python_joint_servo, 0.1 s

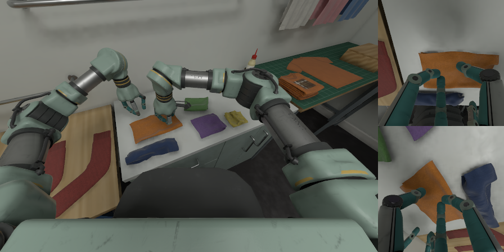R joints 87 1 -88 86 -132 104 87, 491 106 503, 11 9 -99, -83 56 -4, 25, tips 0 -43 147, 8 5 147, -8 5 147. L joints 74 39 -63 84 131 -133 -119, 544 257 501, -9 -7 -99, 86 -50 -4, 26, tips 0 43 147, 8 -5 147, -8 -5 147. Torso joints 326. Base. Head 0 52. Camera 102 2 953, 62 0 -79, 0 -100 0
right.servo_j([1.521, 0.016, -1.535, 1.503, -2.297, 1.808, 1.510])
right.gripper.move(0.025)
right.move_thumb(0.000, -0.043, 0.147)
right.move_index(0.008, 0.005, 0.147)
right.move_middle(-0.008, 0.005, 0.147)
left.servo_j([1.285, 0.678, -1.103, 1.464, 2.282, -2.327, -2.079])
left.gripper.move(0.026)
left.move_thumb(0.000, 0.043, 0.147)
left.move_index(0.008, -0.005, 0.147)
left.move_middle(-0.008, -0.005, 0.147)
torso.move(0.326)
base.move(0.000, 0.000, 0.000)
head.move(-0.002, 0.902)

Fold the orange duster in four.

right.servo_j([1.501, -0.024, -1.525, 1.507, -2.346, 1.826, 1.667])
right.move_index(0.009, 0.006, 0.147)
left.servo_j([1.272, 0.641, -1.087, 1.428, 2.288, -2.362, -2.194])
left.gripper.move(0.025)
left.move_middle(-0.009, -0.005, 0.147)
